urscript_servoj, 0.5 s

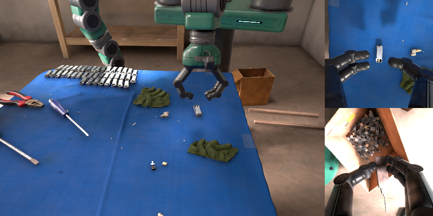R joints 38 31 -4 28 0 -11 25, 353 -418 346, 8 -4 -100, 57 -82 8, 13, tips 0 -12 142, 12 16 147, -12 21 148. L joints 16 15 -31 17 42 16 122, 678 53 748, 15 6 -99, 39 -92 0, 32, tips 0 25 129, 12 -24 130, -12 -24 130. Camera 1211 144 1088, -77 -29 -57, -33 94 -2
servoj([0.6697, 0.5441, -0.0767, 0.4947, 0.0047, -0.1861, 0.4411]) # right
rq_move(228) # right
set_thumb([0.000, -0.012, 0.142]) # right
set_index([0.012, 0.016, 0.147]) # right
set_middle([-0.012, 0.021, 0.148]) # right
servoj([0.2784, 0.2638, -0.5349, 0.3043, 0.7341, 0.2822, 2.1221]) # left
rq_move(190) # left
set_thumb([0.000, 0.025, 0.129]) # left
set_index([0.012, -0.024, 0.130]) # left
set_middle([-0.012, -0.024, 0.130]) # left

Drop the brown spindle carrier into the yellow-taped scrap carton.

rq_move(224) # right
set_thumb([0.000, -0.013, 0.142]) # right
set_index([0.012, 0.017, 0.147]) # right
set_middle([-0.012, 0.022, 0.148]) # right
servoj([0.2128, 0.2892, -0.4821, 0.3145, 0.6250, 0.2592, 2.1779]) # left
rq_move(191) # left
